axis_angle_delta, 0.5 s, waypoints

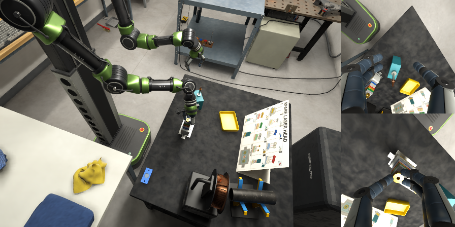R 601 -39 167, -2 2 -100, -67 74 3, 15, tips 0 -18 144, 12 13 145, -12 14 145. L 526 318 254, 0 0 -100, 74 67 0, 66, tips 0 42 145, 12 -41 147, -12 -41 147. Base. Camera 660 -607 1054, -16 54 -83, 94 33 4

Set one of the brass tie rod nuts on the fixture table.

right position: 0.0 0.0 -0.2; rotation: -0.01 0.00 1.00 36.2; gripper: 0.0; thumb: 0.0 2.9 -1.6; index: 0.0 -2.5 -1.3; middle: 0.0 -2.4 -1.1
left position: 0.0 0.0 0.0; gripper: 6.6; thumb: 0.0 0.0 0.0; index: 0.0 -0.1 0.0; middle: 0.0 -0.1 0.0
base: 0.0 0.0 0.0
